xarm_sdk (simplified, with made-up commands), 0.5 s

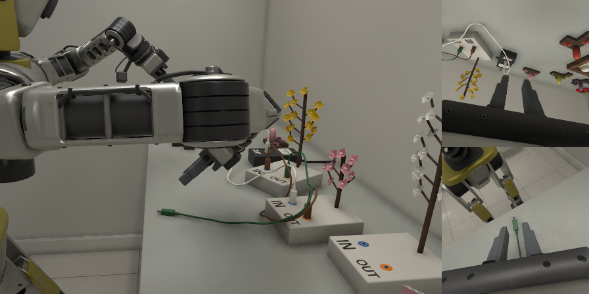R 374 -64 95, -58 38 -72, 52 85 3, 25. L 434 250 228, 71 -3 -71, 4 100 0, 25. Base. Camera 152 -779 385, 36 89 -29, 93 -37 4
right.set_servo_cartesian([373.7, -64.3, 95.1, 177.8, -43.7, 149.9])
right.set_gripper_position(192)
left.set_servo_cartesian([433.6, 249.8, 228.1, -179.8, 45.0, 177.7])
left.set_gripper_position(192)
base.move(0.0, 0.0, 0.0)

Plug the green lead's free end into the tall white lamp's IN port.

right.set_servo_cartesian([365.4, -66.1, 76.3, 179.8, -44.8, 148.4])
left.set_servo_cartesian([433.3, 249.9, 228.2, -179.8, 45.1, 177.7])
base.move(-0.2, 0.0, 0.0)
